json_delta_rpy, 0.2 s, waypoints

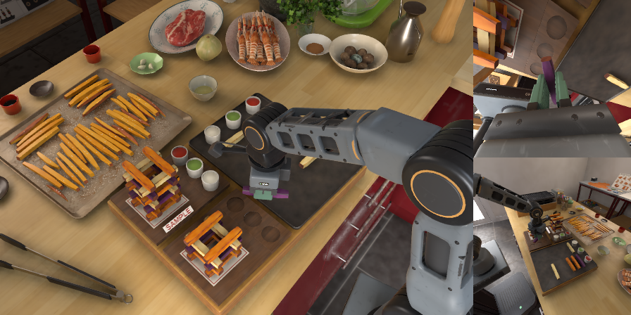R 418 -112 157, 1 0 -100, 39 -92 0, 14. Camera 196 384 930, 31 -54 -78, -87 -49 -1

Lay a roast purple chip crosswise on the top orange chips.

{"arm": {"position": {"x": 13.4, "y": 41.1, "z": 9.0}, "rotation": {"roll": 0.2, "pitch": 0.4, "yaw": -10.0}, "grip": 0.13}}
